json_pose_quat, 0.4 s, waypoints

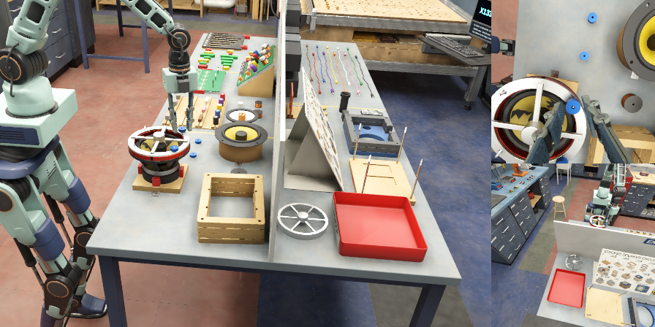R 484 42 173, 1 -1 -100, 91 42 1, 34. Base. Camera 739 -1230 831, -3 85 -53, 100 6 4
{"arm": {"position": [0.484, 0.042, 0.173], "rotation": [0.005, 0.538, 0.843, 0.000], "gripper": 0.034}, "base": [0.000, 0.000, 0.000]}

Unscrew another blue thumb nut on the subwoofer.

{"arm": {"position": [0.485, 0.043, 0.173], "rotation": [0.003, 0.864, 0.504, 0.002]}}
